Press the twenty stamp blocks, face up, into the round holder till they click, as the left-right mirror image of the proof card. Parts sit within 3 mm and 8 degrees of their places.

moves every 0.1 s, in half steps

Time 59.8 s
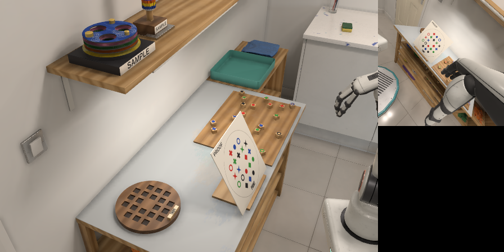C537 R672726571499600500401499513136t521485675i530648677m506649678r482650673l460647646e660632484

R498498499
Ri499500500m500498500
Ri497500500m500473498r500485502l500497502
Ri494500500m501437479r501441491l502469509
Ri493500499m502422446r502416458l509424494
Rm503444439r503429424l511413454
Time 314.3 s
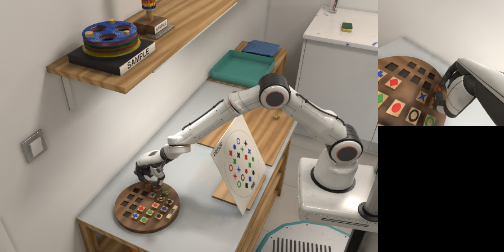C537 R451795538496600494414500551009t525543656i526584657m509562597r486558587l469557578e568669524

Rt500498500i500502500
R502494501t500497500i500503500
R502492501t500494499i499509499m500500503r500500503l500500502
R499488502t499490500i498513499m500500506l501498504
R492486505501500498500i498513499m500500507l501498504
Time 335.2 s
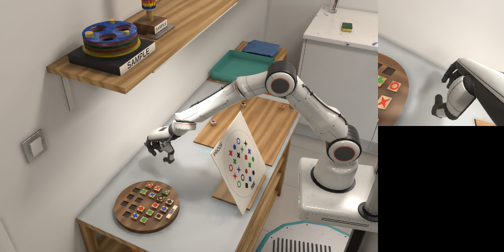C537 R461785569499600500422500562027t524533655i523600657m508562605r486557593l469556585e576661535

R575490608501518498500
R575492605501518498500
R576492607501518498500
R578494605501516498500
R580494604501516498500
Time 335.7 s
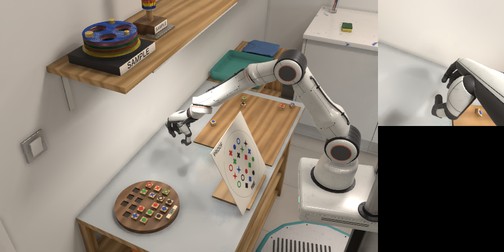C537 R482783598499600500433500574027t524533655i523600657m508562605r486557593l469556585e586656545

R583494604501518498500
R581494600501518498500
R581498600501516498500
R581496600503516499500
R585496600503518499500
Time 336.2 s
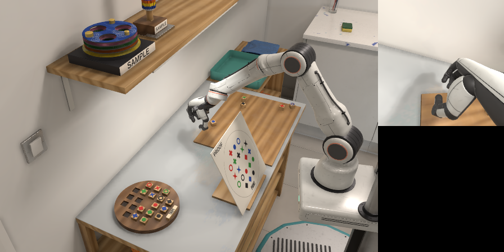C537 R507782630500600500447500585027t524533655i523600657m508562605r486557593l469556585e594654554

R586498596500518500500
R587500597501516498500
R588500595501516498500
R590500594503518499500
R592502593503518499500
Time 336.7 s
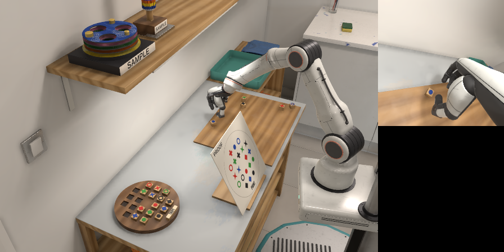C537 R531782656499600499461500592027t524533655i523600657m508562605r486557593l469556585e601655564

R592504590501516498500
R593504591501516498500
R594506587503516499500
R593510584503516499500
R584512576503514499500
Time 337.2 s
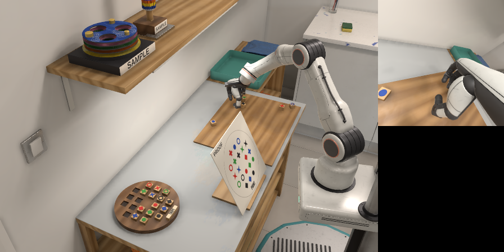C537 R553785678499600499474501597027t524533655i523600657m508562605r486557593l469556585e609660575

R574514562501512498500
R558516547501510498500
R544518535503508499500
R525516521
R513512509503502499500
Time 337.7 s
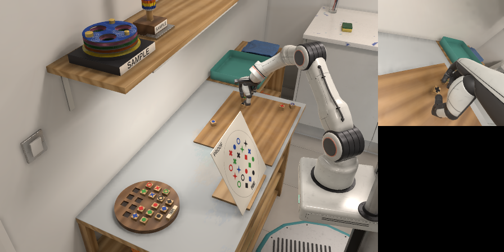C537 R571790693499600499484501599027t524533655i523600657m508562605r486557593l469556585e613665583

R503506502
hold
hold
R499496497
hold
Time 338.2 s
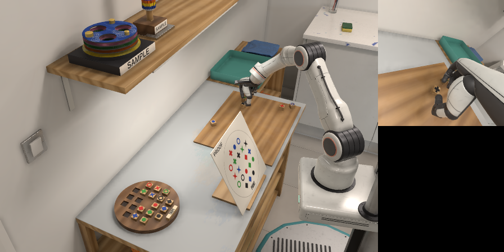C537 R571791693500600500484500599027t524533655i523600657m508562605r486557593l469556585e613666583

hold
hold
hold
hold
R499498497
R498498496
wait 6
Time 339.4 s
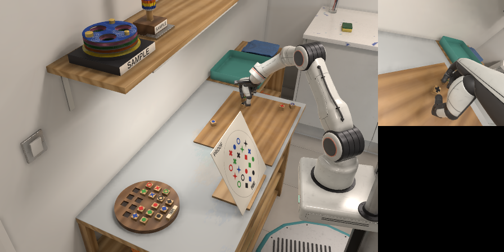C537 R570791693500600500484500599027t524533655i523600657m508562605r486557593l469556585e612666583

R502506501500498500500t500503500i501494500
R501514506
R503520507500498500500
R502518504t501504500i501494500
R502512501500498500500t501504500
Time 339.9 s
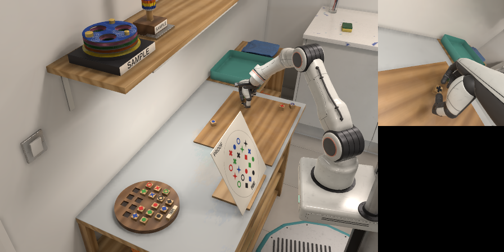C537 R571796694500600499482500598019t524537655i525593657m508562605r486557593l469556585e612669585

R500504500i500494500
Rt500503500i500494500
Rt500503500i500494500
Rt500503500i501494500
Rt500504500i501494500
